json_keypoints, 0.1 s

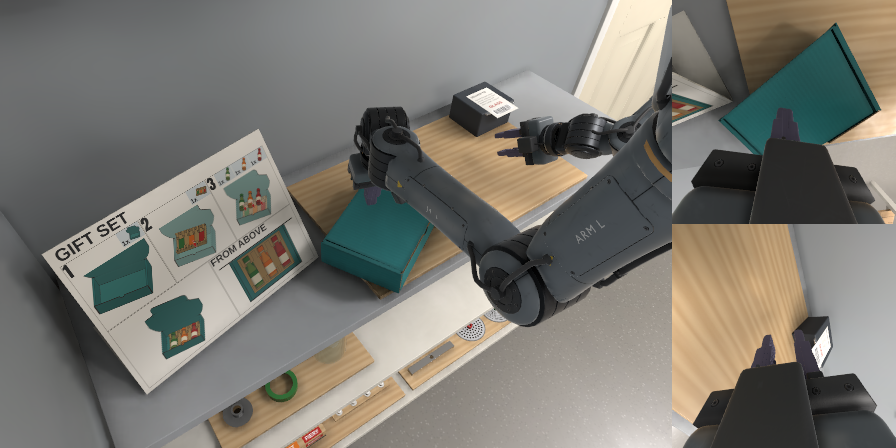R 250 -368 112, 73 -34 -59, 46 -39 80, 30. L 439 -44 138, 16 -17 -97, -74 -67 0, 0. Base. Camera 163 609 841, 32 -59 -74, -88 -47 -1
{"right": {"points": [162.7, -327.1, 183.4, 238.8, -358.3, 92.5, 261.8, -378.0, 132.3]}, "left": {"points": [419.9, -23.2, 255.1, 431.3, -50.7, 138.4, 446.0, -37.2, 138.4]}, "base": [0.0, 0.0, 0.000]}

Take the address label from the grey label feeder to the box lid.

{"right": {"points": [149.7, -371.9, 170.3, 234.7, -413.4, 92.4, 253.3, -428.0, 136.5]}, "left": {"points": [437.4, -44.3, 265.9, 449.2, -73.3, 149.6, 464.5, -60.1, 149.6]}, "base": [0.0, -0.1, 0.000]}
